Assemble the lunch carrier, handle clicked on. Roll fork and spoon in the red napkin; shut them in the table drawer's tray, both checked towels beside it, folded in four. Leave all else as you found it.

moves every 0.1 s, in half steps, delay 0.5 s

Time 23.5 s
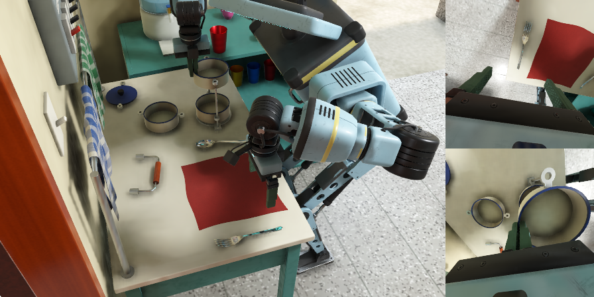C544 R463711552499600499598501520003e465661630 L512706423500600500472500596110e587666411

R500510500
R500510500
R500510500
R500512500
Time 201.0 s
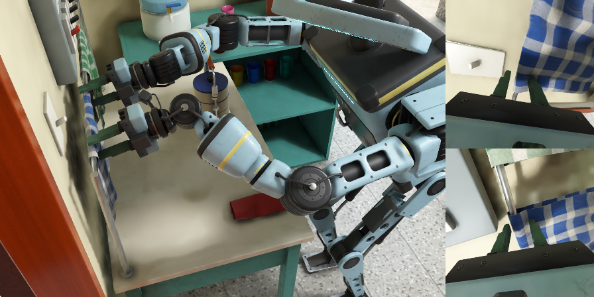C544 R402668467406521472520598506039e489670549 L419667419406521472520598506037e534684401

L500500500500500500500
L500498500
L500500500
hold
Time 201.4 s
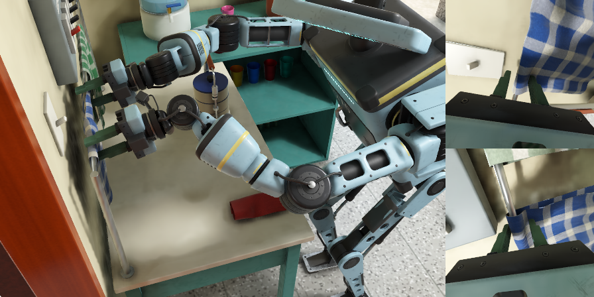C544 R400669466406521472520598506039e489670547 L418667418406521472520598506037e533684402

hold
hold
hold
hold
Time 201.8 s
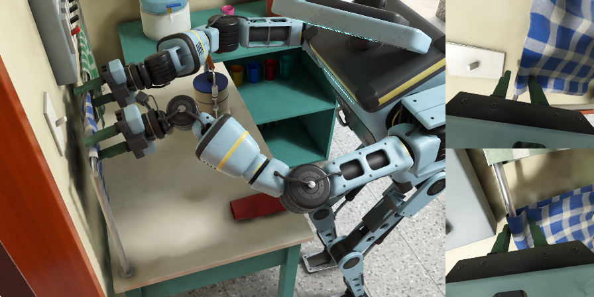C544 R399669466407521471520598506039e489670547 L418667418406520472520598505037e533684402

hold
hold
hold
hold
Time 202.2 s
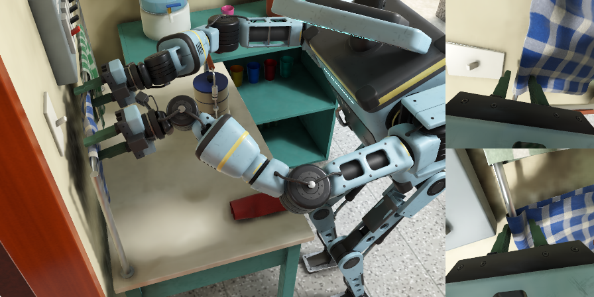C544 R399669466407521471520598506039e489670547 L418667418406520472520598505037e533684402

hold
hold
hold
hold
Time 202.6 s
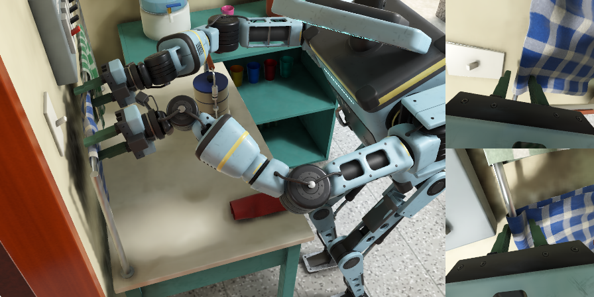C544 R399669466407521471520598506039e489670547 L418667418406520472520598505037e533684402

hold
R502500501500502500497 L500504500502500501497
R502500501500502500496 L500506500
L501504498500500500497
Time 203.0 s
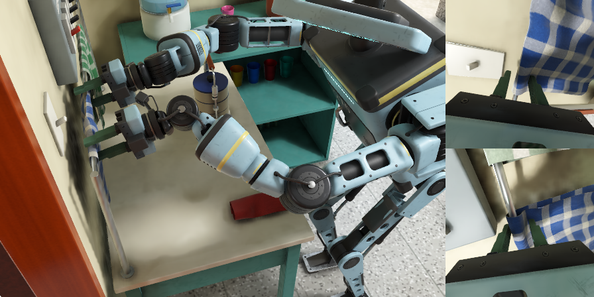C544 R399669466407521471520598506039e489670547 L418667418406520472520598505037e533684402

R500500500500500500497
L500500500500500500497
R500500500500500500497
L500500500500500500497
R500500500500500500497
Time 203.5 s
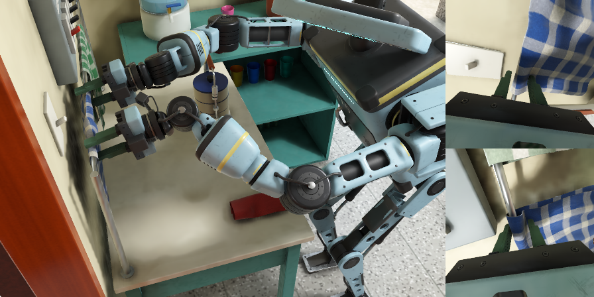C544 R400669466406521472520598506035e489670547 L418668418406521472520598506034e534684402

L500500500500500500497
R500500500500500500497
L500500500500500500497
R500500500500500500497
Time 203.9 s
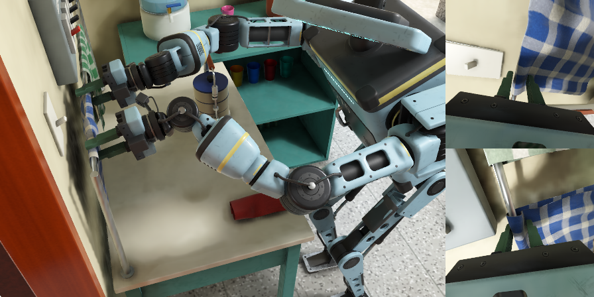C544 R400669466406521472520598506029e489670547 L418668418406521472520598506028e534684402

L500500500500500500497
R500502500500500500497
L500502500501500498497
R500504500500500500497
